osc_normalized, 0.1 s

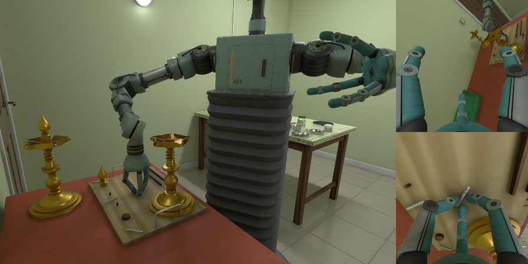R 363 -335 27, 0 0 -100, -37 93 0, 16, tips 0 -14 146, 17 8 147, -14 8 147. L 410 226 452, 25 -96 -10, -88 -18 -43, 142, tips 0 82 147, 71 -41 147, -71 -41 147. Base. Camera 974 185 459, -88 -40 -25, -41 91 1

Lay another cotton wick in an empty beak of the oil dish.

[0.000, 0.000, 0.000, 0.000, 0.000, 0.000, 1.00, 0.000, 0.000, 0.000, 0.000, 0.000, 0.000, 0.009, -0.007, 0.001, 0.000, 0.000, 0.000, 0.000, 0.000, 0.000, -1.00, 0.000, 0.000, 0.000, 0.000, 0.000, 0.000, 0.000, 0.000, 0.000, 0.000, 0.000, 0.000]
